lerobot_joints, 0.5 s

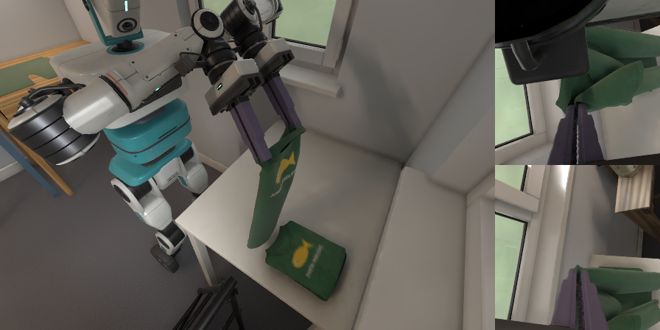R joints 109 13 -80 93 -119 109 167, 566 -73 1198, 69 -26 -68, -70 1 -72, 5. L joints 121 31 -94 105 78 -72 -16, 567 57 1199, 70 -17 -69, -70 1 -72, 4. Torso joints 376. Base. Camera 734 -354 1507, -41 57 -72, 82 58 -1
{"right_j1.pos": 108.8, "right_j2.pos": 13.3, "right_j3.pos": -80.2, "right_j4.pos": 93.5, "right_j5.pos": -119.4, "right_j6.pos": 109.2, "right_j7.pos": 166.6, "right_grip.pos": 4, "left_j1.pos": 121.4, "left_j2.pos": 31.1, "left_j3.pos": -94.4, "left_j4.pos": 104.9, "left_j5.pos": 77.7, "left_j6.pos": -72.3, "left_j7.pos": -15.6, "left_grip.pos": 3, "t1.pos": 376.3, "forward.pos": 0.0, "left.pos": 0.0, "turn_left.pos": 0.0}

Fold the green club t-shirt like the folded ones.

{"right_j1.pos": 105.2, "right_j2.pos": 13.4, "right_j3.pos": -83.6, "right_j4.pos": 92.6, "right_j5.pos": -124.6, "right_j6.pos": 104.6, "right_j7.pos": 167.5, "right_grip.pos": 0, "left_j1.pos": 116.9, "left_j2.pos": 31.2, "left_j3.pos": -96.8, "left_j4.pos": 104.6, "left_j5.pos": 70.6, "left_j6.pos": -67.9, "left_j7.pos": -14.3, "left_grip.pos": 0, "t1.pos": 376.3, "forward.pos": 0.0, "left.pos": 0.0, "turn_left.pos": 0.0}
